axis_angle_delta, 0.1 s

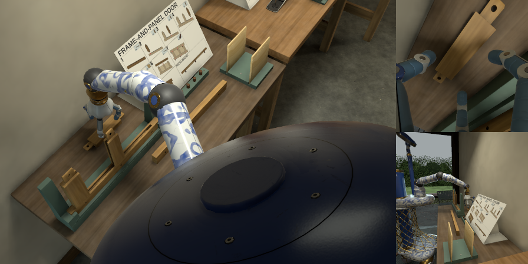R 670 -178 81, 13 1 -99, -98 -17 -13, 83, tips 0 -49 147, 43 25 147, -43 25 146. Base. Camera -118 283 1242, 35 -45 -82, -79 -61 0

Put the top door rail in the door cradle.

position: 0.1 -0.8 -1.8; rotation: -0.11 0.71 -0.70 7.2; gripper: 8.3; thumb: 0.0 0.0 0.0; index: 0.0 0.0 0.0; middle: 0.0 0.0 0.0
